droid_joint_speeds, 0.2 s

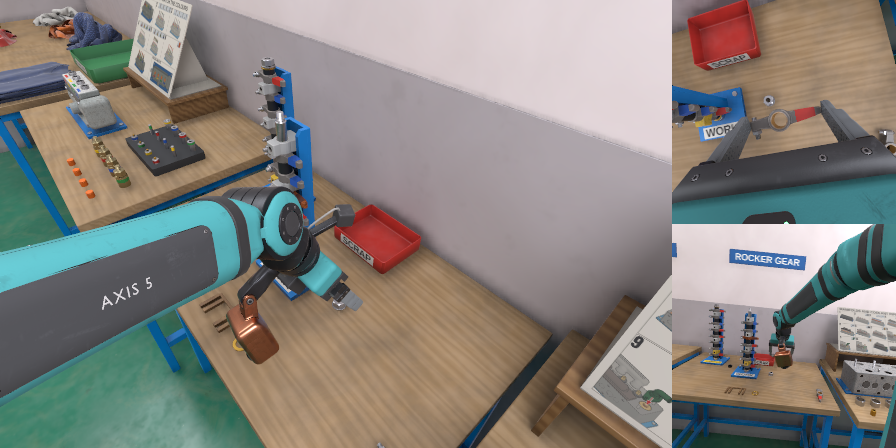R joints -28 -5 117 -17 40 -148, 633 257 152, 50 5 -87, 10 -99 0, 98. Base. Camera 406 -83 633, 43 63 -65, 82 -57 0

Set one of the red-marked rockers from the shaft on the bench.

[0.29, 0.12, 0.25, 0.07, -0.42, -0.25, 0.20, 0.000, 0.000, 0.00]
